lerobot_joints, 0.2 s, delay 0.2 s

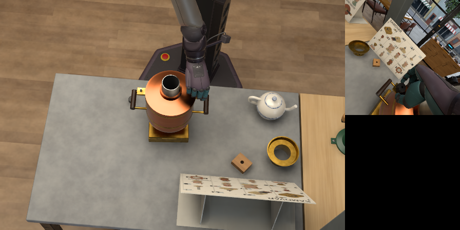R joints 5 55 27 121 8 -25 -40, 448 189 1062, 0 0 -100, 80 59 -1, 18, tips 15 24 124, 15 70 125, 7 43 74, -10 40 66, -22 39 60. Torso joints 975. Base. Camera 1236 417 2571, -40 -16 -90, -44 90 3
{"j1.pos": 4.7, "j2.pos": 54.5, "j3.pos": 26.7, "j4.pos": 120.9, "j5.pos": 8.0, "j6.pos": -25.4, "j7.pos": -39.5, "grip.pos": 19, "thumb_x.pos": 15.3, "thumb_y.pos": 23.9, "thumb_z.pos": 124.4, "index_x.pos": 15.3, "index_y.pos": 70.1, "index_z.pos": 125.1, "middle_x.pos": 6.6, "middle_y.pos": 43.4, "middle_z.pos": 74.1, "ring_x.pos": -10.2, "ring_y.pos": 39.8, "ring_z.pos": 66.0, "little_x.pos": -21.7, "little_y.pos": 38.8, "little_z.pos": 59.7, "t1.pos": 974.8, "forward.pos": 0.0, "left.pos": 0.0, "turn_left.pos": 0.0}

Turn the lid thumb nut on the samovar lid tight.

{"j1.pos": 5.3, "j2.pos": 54.6, "j3.pos": 27.0, "j4.pos": 120.8, "j5.pos": 7.4, "j6.pos": -25.2, "j7.pos": -39.4, "grip.pos": 12, "thumb_x.pos": 15.3, "thumb_y.pos": 28.9, "thumb_z.pos": 124.4, "index_x.pos": 15.3, "index_y.pos": 66.1, "index_z.pos": 125.1, "middle_x.pos": 6.5, "middle_y.pos": 43.1, "middle_z.pos": 73.9, "ring_x.pos": -10.3, "ring_y.pos": 40.4, "ring_z.pos": 65.1, "little_x.pos": -21.5, "little_y.pos": 38.8, "little_z.pos": 59.8, "t1.pos": 974.8, "forward.pos": -0.2, "left.pos": 0.0, "turn_left.pos": 0.0}
